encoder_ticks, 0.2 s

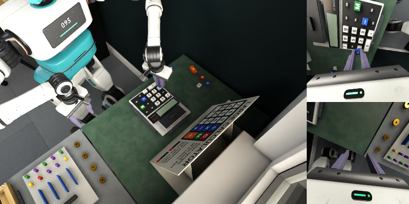R joints 94 61 -100 135 -93 84 -106, 320 -220 87, 0 0 -100, 0 -100 0, 70. L joints 98 17 -110 80 -85 84 -29, 513 128 70, -1 20 -98, -100 -2 0, 18. Torso joints 293. Base. Camera 830 -403 905, -30 43 -85, 85 52 -3
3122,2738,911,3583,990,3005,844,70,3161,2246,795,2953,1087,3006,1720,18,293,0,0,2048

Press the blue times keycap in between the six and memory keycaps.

3122,2739,911,3583,990,3004,844,70,3150,2155,813,2915,1078,3007,1672,0,293,0,0,2048
